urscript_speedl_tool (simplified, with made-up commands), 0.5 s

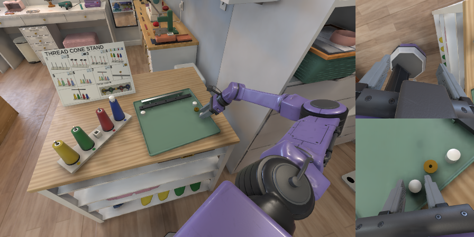R 135 612 594, -61 79 11, 17 0 98, 39. L -459 412 14, 0 100 0, 23 0 97, 94. Base. Camera 640, 0 74 67, 100 0 0

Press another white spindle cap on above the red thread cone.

right: speedl(in_tool([0.005, -0.001, -0.004, 0.00, 0.00, 0.00]), a=5)
right: rq_move(255)
left: speedl(in_tool([0.000, 0.000, 0.000, 0.00, 0.00, 0.00]), a=5)
left: rq_move(0)
set_base([0.000, 0.000, 0.000])
